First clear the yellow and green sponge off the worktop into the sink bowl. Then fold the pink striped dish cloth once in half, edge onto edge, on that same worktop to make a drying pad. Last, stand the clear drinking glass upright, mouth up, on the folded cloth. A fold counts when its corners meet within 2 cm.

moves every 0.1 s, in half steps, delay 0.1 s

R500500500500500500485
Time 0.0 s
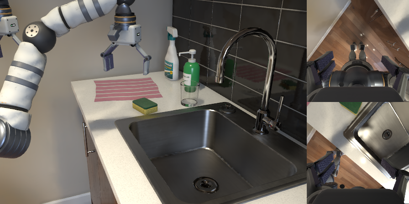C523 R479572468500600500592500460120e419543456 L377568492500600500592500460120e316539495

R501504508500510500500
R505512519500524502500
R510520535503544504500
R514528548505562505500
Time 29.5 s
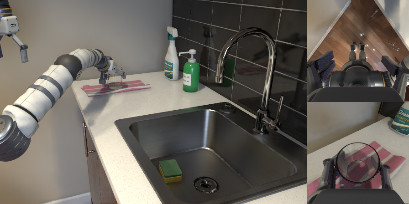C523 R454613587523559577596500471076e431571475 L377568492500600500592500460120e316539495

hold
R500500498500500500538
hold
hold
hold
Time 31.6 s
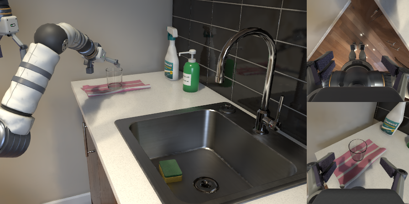C523 R446591561523558578596500471115e431543450 L377568491500600500592500460120e316539495

hold
hold
hold
hold
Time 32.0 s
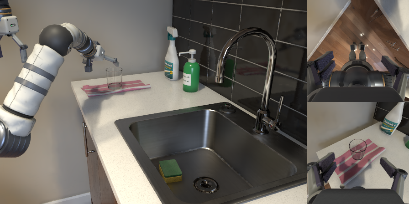C523 R446590560523559577596500471115e433544449 L377568492500600500592500460120e316539495

hold
hold
hold
hold
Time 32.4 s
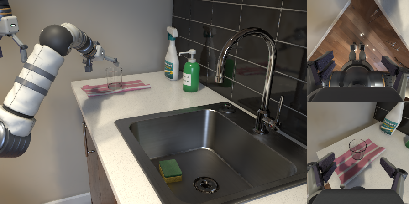C523 R446590560523559577596500471115e433544449 L377568492500600500592500460120e316539495

hold
hold
hold
hold
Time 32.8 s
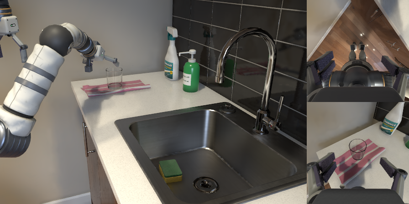C523 R446590560523559577596500471115e433544449 L377568492500600500592500460120e316539495

done
